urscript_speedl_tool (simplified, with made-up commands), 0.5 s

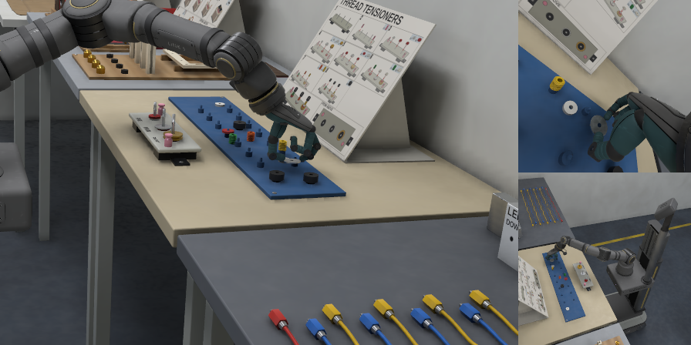R 96 446 1438, 3 100 1, 99 -3 13, 15, tips 14 19 91, 15 57 92, 6 37 54. Base. Camera 470, 3 31 95, 100 -8 0

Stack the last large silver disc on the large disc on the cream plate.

speedl(in_tool([0.093, -0.119, -0.058, 0.00, 0.00, 0.00]), a=5)
rq_move(255)
set_thumb([-0.002, 0.002, 0.000])
set_index([0.000, 0.000, 0.000])
set_middle([0.000, -0.001, 0.002])
set_base([0.000, 0.000, 0.000])
